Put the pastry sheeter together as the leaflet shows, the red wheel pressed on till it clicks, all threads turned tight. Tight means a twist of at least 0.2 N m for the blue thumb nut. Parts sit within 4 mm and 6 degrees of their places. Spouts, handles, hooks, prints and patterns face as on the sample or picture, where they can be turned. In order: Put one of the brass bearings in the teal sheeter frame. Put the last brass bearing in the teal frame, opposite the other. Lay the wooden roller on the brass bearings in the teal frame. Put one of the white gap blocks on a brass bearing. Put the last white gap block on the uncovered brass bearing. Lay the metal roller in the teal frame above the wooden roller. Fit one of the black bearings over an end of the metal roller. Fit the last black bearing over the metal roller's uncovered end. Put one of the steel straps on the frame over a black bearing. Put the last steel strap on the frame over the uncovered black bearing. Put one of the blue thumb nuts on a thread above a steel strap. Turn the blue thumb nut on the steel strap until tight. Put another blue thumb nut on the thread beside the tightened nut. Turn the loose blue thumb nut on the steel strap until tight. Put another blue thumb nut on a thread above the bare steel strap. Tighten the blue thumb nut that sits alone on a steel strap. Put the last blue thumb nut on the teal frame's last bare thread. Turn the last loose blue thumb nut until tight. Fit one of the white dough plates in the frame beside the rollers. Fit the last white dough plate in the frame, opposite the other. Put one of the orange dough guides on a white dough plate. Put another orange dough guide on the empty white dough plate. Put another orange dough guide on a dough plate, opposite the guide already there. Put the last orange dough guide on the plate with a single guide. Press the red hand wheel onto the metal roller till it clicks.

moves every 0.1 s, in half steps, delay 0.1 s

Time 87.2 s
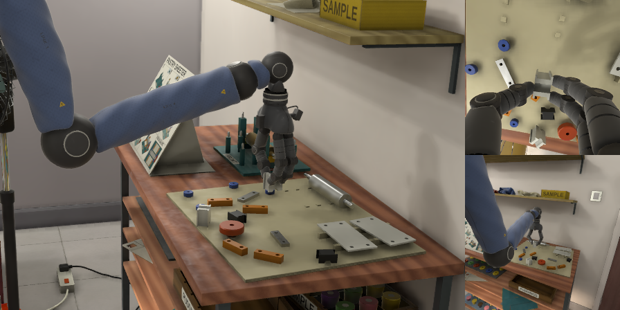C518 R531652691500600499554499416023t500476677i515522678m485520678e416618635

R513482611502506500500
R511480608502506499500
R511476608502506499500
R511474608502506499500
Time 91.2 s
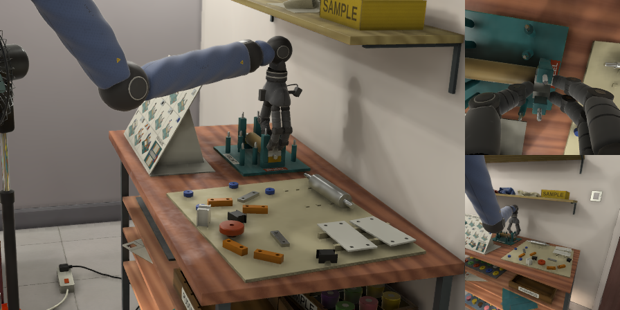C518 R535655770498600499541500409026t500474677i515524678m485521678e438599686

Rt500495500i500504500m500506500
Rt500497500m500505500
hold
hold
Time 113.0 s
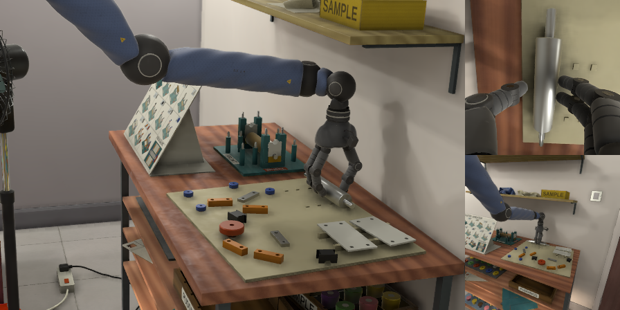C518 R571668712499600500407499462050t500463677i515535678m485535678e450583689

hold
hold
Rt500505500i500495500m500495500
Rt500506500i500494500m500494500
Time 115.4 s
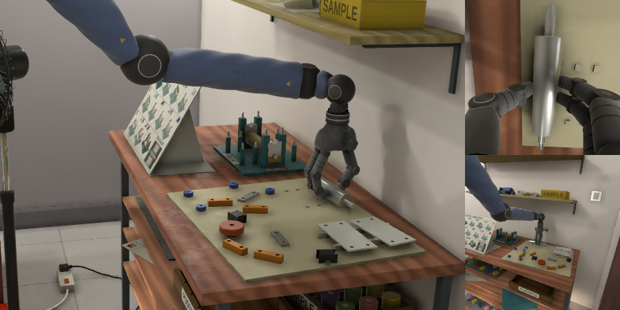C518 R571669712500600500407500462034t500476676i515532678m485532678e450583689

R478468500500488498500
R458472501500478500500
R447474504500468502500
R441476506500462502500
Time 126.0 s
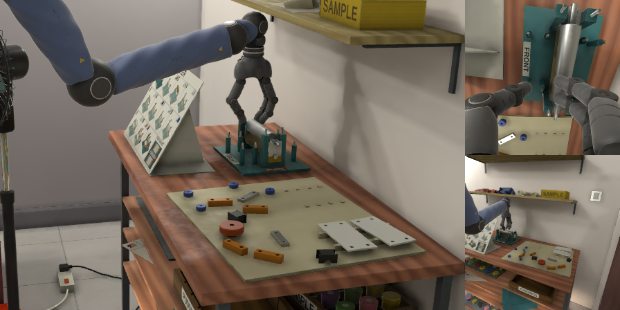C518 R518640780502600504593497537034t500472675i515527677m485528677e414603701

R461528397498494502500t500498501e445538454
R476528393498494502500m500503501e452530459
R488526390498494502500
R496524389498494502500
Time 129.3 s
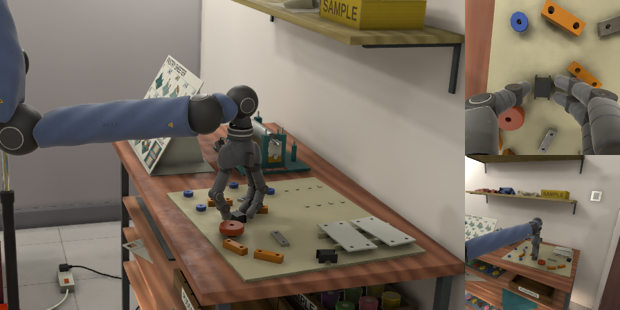C518 R509669668500600500582500557037t500470676i515529678m485529678e382621664

hold
Rt500505500i500495500m500495500
hold
Ri500495500m500495500
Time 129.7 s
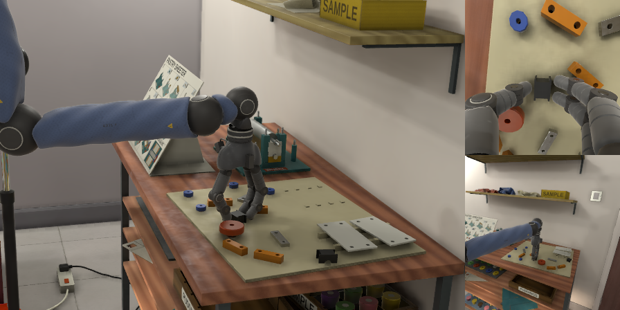C518 R509669668500600500582500557032t500472676i515527678m485527678e381622664

Rt500505500i500495500m500495500
Rt500505500i500495500m500495500
Rt500499500i500494500m500495500
Rt500502499i500497499m500498499
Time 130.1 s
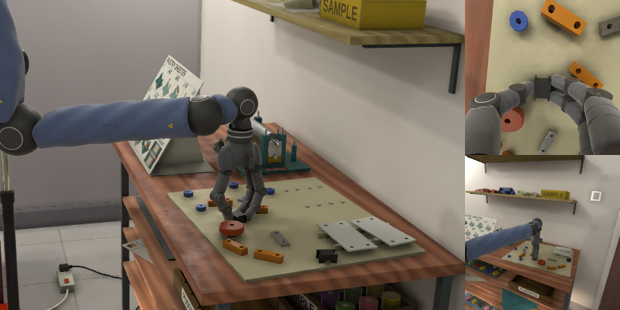C518 R509669668500600500582500557024t500476677i515522679m485523678e381622664

Rt500507497i500495498m500496498
Rt500513496i500494497m500494498
Ri500493497m500494498
Ri500492497m500493497
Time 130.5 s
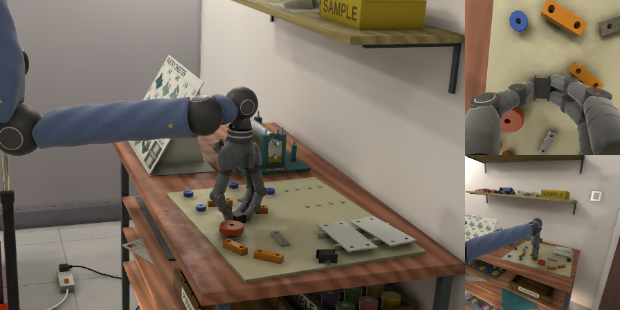C518 R509669668500600500582500557023t500477676i515521678m485522678e381622664

Rm500492497
hold
Rm500492498
hold
R498490500
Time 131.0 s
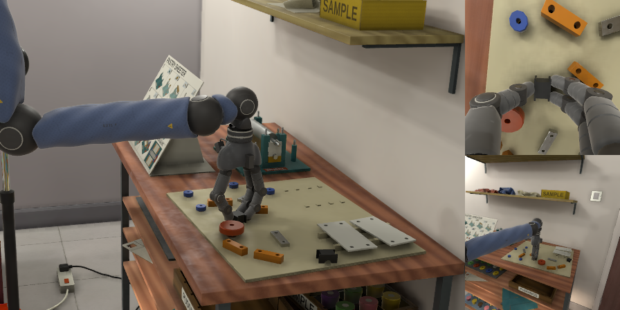C518 R509669668500600500582500557023t500477676i515522678m485522678e381622664

R498478500
R503468506500496500500
R510462517500490500500
R525456533500482500500
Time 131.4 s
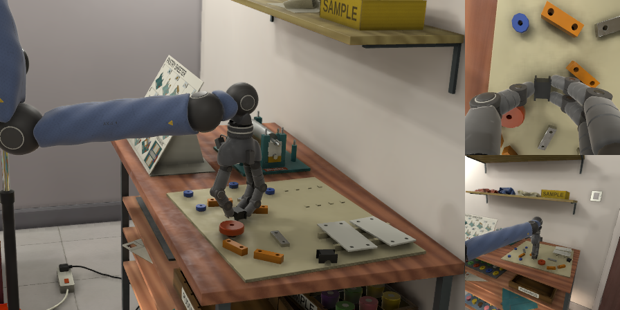C518 R510666668500600500582500558023t500477676i515522678m485522678e382621666

R538452553500474500500
R549456570500468498500
R555464581500464498500
R557472589500462500500
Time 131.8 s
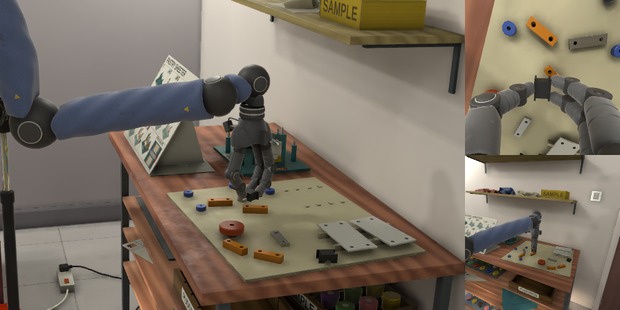C518 R518657679500600500570500571023t500477676i515522678m485522678e392619671

R552478594500462500500
R548480598500462498500
R541478599502462498500e560470543
R535474600502462498500
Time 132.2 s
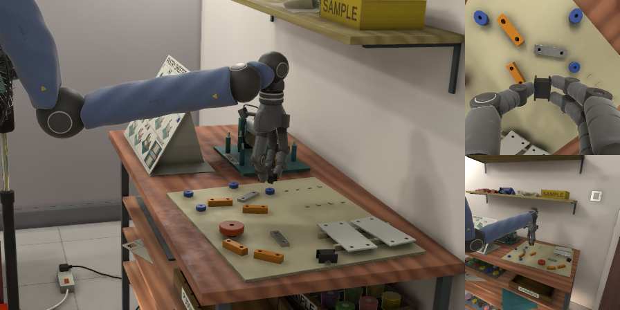C518 R530653699500600499547500588023t500477676i515522678m485522678e406613677

R529470604502464500500
R525466603502464500500
R521464603502464498500
R515464604502462498500
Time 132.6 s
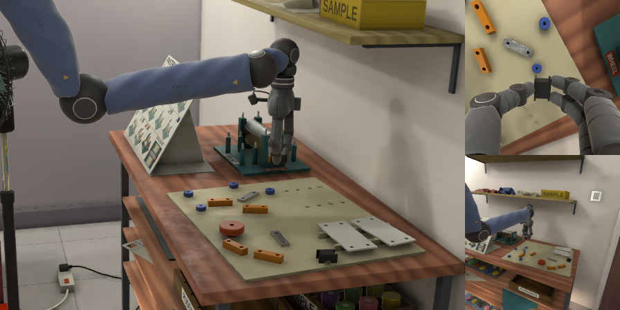C518 R537648721500600500521500598023t500477676i515522678m485522678e416606688

R511466604502462500500
R507470603504462500500
R501478599504462500500
R494486592504466500500
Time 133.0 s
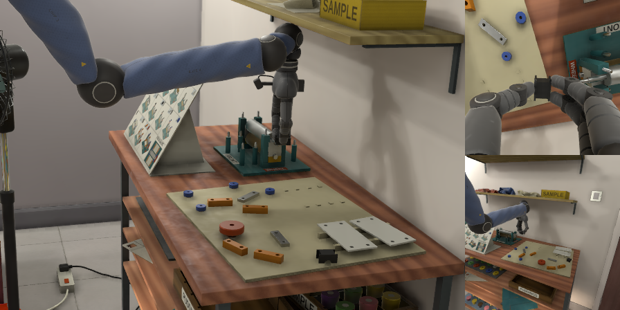C518 R540641744500600501493499600023t500477676i515522678m485522678e424599698

R489490585504470500500
R484494573504476500500
R481498558500484500500
R483502544
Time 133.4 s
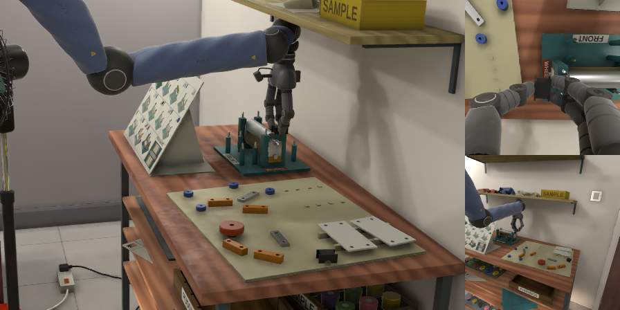C518 R539640763499600502471497596023t500477676i515522678m485522678e428593706

R484510532496498500500
R488512519496500498500
R493504509
hold
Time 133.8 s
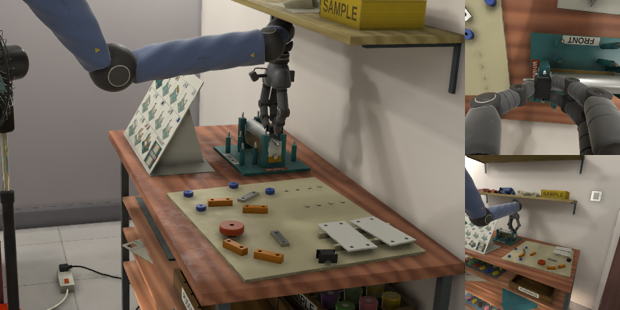C518 R536642770499600499467500595023t500477676i515522678m485522678e429592706

hold
hold
R498500498504500500500
R498504498
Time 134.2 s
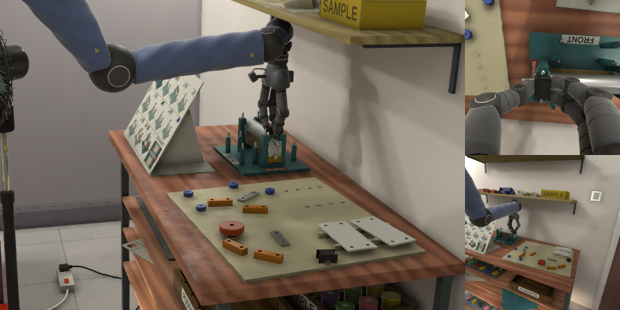C518 R536643771500600500468500595023t500477676i515522678m485522678e429592706

R498506498
R498506500
R498506498
R496506498
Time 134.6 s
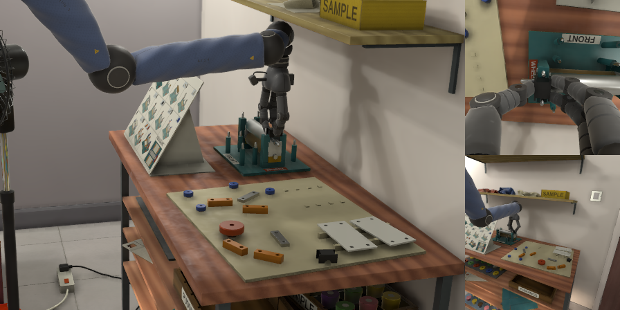C518 R536645770499600501468499595023t500477676i515522678m485522678e429593705

hold
hold
R498498498500500502500
R498496498t500508497i500494498m500494498
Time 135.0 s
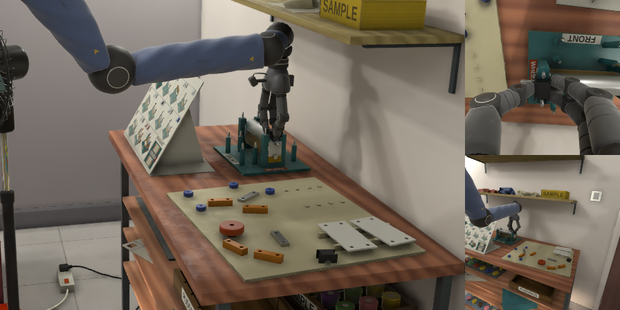C518 R536645770499600502468498595022t500477676i515522678m485522678e429593705

R496494500t500502499i500498499m500498499
Rt500499500i500501500m500501500
Rt500498500i500502500m500502500
Rt500497500i500503500m500503500
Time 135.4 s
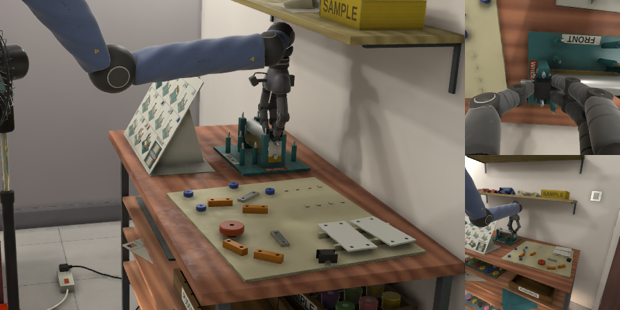C518 R536645770498600502468498595025t500475676i515523678m485523678e429593706

Rt500496500i500504500m500504500
R498496500
Ri500503500
hold
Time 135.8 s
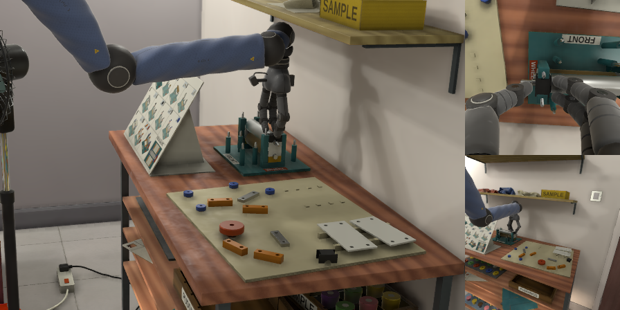C518 R536645770498600501468498595033t500472676i515527678m485527678e429592706

Rt500499500m500501500
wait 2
R498486500t500499500i500501500m500501500
R502476500
R517472506502502498500
R535478510502504498500
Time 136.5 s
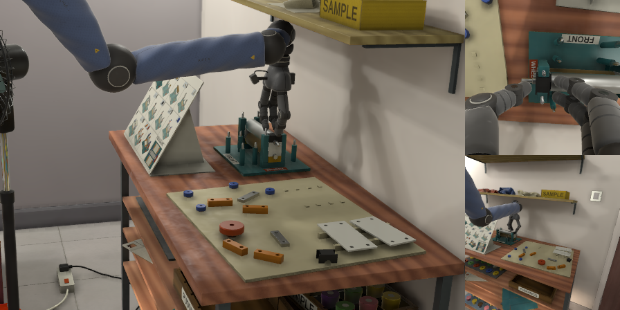C518 R536643770499600501468498595036t500470676i515529678m485528678e429592706

R557484508502506500500
R572488502502506500500
R571500480502506498500
R559512454
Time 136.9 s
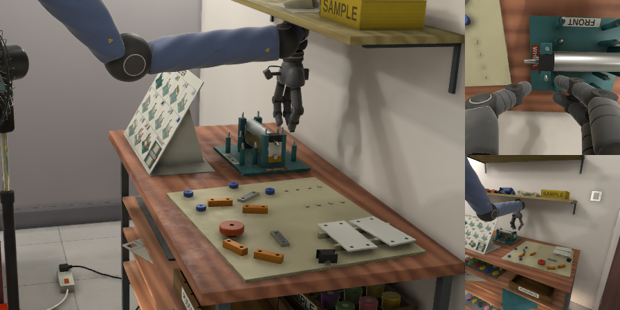C518 R548640772498600502471497596037t500470676i515529678m485529678e440584706

R546518427500504498500
R536518409500504498500
R527516398500504498500
R520514396498504498500
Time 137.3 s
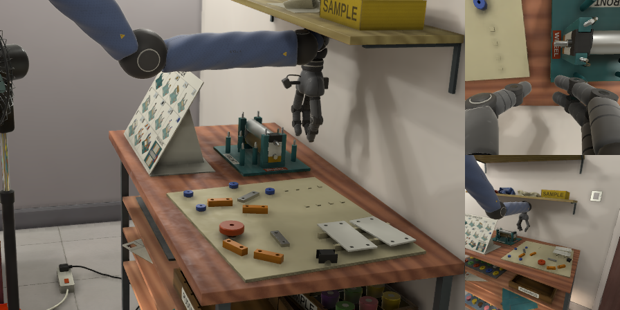C518 R560645758499600503474497597037t500470676i515529678m485529678e448582697

R514510395498504500500
R510508392498504500500
R506506394
R502506394498502500500
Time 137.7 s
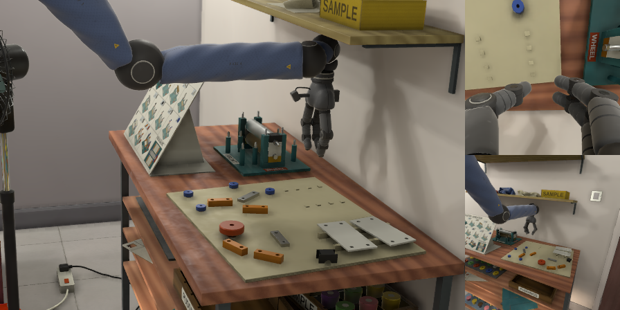C518 R564648735500600502477498597037t500470676i515529678m485529678e447587687

R500504393498504502500
R498502393
R496504393498504500500
R496504393
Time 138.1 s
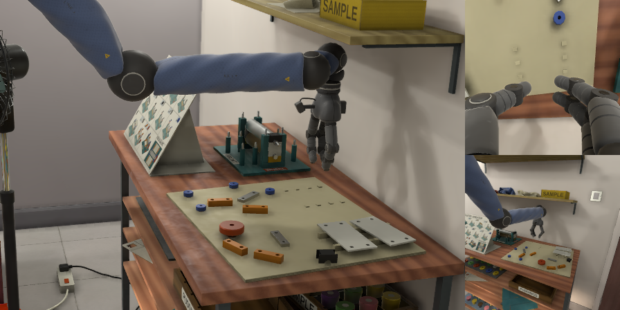C518 R564650712499600502479498598037t500470676i515529678m485529678e444591680

R494504393496502500500
R494504391496504500500
R492504392498504500500
R490504392e507500456
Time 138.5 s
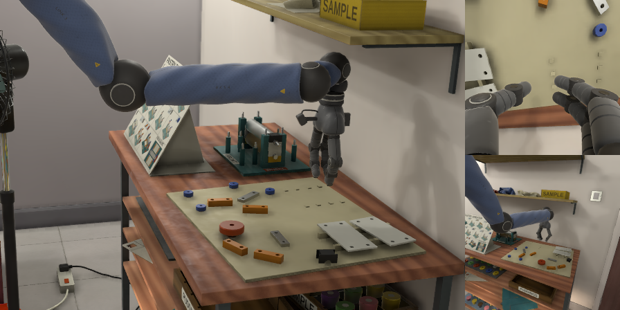C518 R564652689500600501482499598037t500470676i515529678m485529678e441596671

R490504392498502500500e507500454
R490502392498504500500e505502450
R488504392e502504450
R486504392498504502500
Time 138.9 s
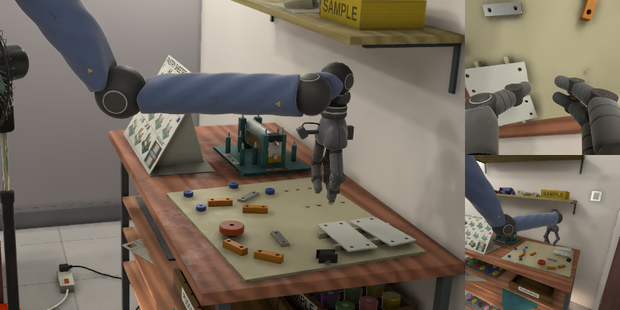C518 R562654666500600501484499599037t500470676i515529678m485529678e439597664

R486504392
R486504394498504500500
R486506394
R485510396498504500500
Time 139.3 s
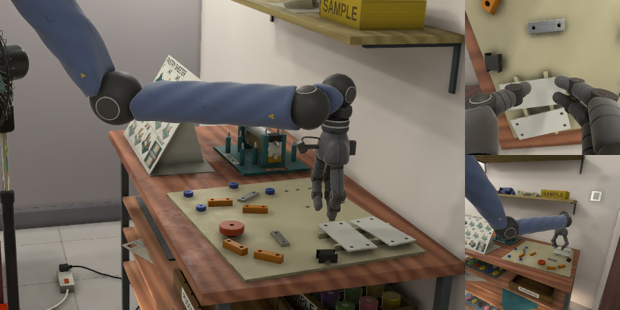C518 R560656642499600501487499599037t500470676i515529678m485529678e438599655

R486514404
R487518418500504500500
R490518443
R492516461
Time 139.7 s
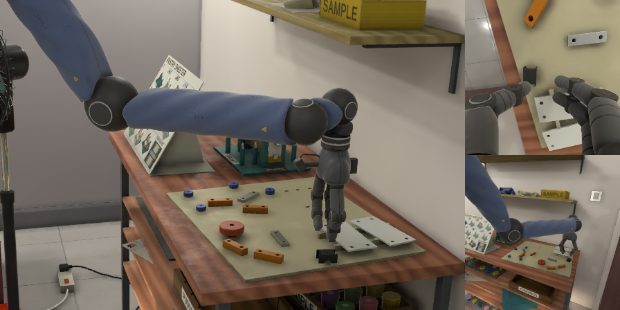C518 R557659622499600501489499599037t500470676i515529678m485529678e438599645

R496506481
hold
hold
hold
R496506502
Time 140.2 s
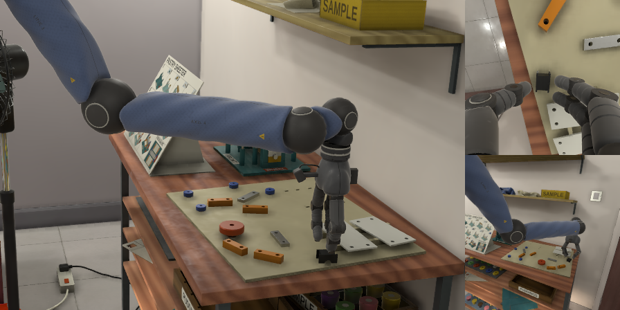C518 R557662617499600500489500599037t500470676i515529678m485529678e437599640

R496516502
R496520500
R498518500
R498518500
